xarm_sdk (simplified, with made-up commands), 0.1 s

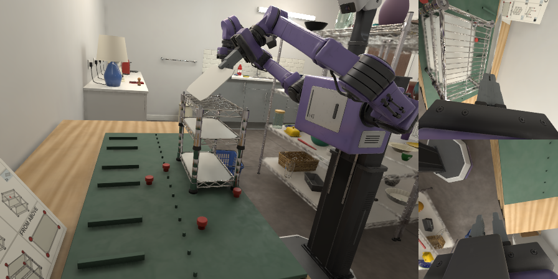R 439 -311 323, -2 0 -100, 100 0 -2, 21. L 582 39 375, 71 0 -71, 71 -1 71, 1. Base. Camera 860 808 407, -30 -90 -32, -95 28 10
right.set_servo_cartesian([439.2, -310.8, 323.0, -178.6, 0.3, 90.2])
right.set_gripper_position(185)
left.set_servo_cartesian([582.4, 38.8, 374.9, 134.9, -0.4, 89.9])
left.set_gripper_position(8)
base.move(0.0, 0.0, 0.0)

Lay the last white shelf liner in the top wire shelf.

right.set_servo_cartesian([439.1, -310.6, 323.1, -178.6, 0.3, 90.2])
left.set_servo_cartesian([582.6, 38.6, 372.7, 134.8, -0.4, 89.9])
left.set_gripper_position(1)
